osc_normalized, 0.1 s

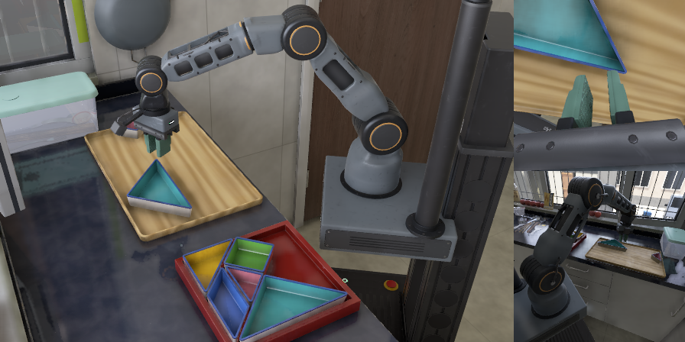R 579 122 97, 2 -1 -100, 89 -45 2, 21. Base. Camera 199 1226 827, 11 -81 -57, -99 -13 1

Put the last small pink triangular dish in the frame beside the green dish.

[0.072, -0.128, 0.002, -0.011, -0.013, 0.055, 0.55, 0.000, 0.000, 0.000]
